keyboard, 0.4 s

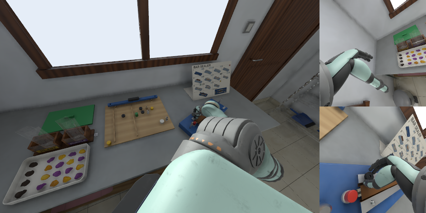R 278 576 476, 0 100 0, 8 0 100, 29, tips 14 19 104, 20 60 105, 5 60 105. L -492 106 -113, 0 100 0, 79 0 -62, 81, tips 13 10 103, 18 -89 104, 3 -90 105. Base. Head -52 44. Camera 1450, 3 72 70, 100 -4 0

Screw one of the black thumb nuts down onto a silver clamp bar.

R> d1 s1 q1 thumb -1 -1 0
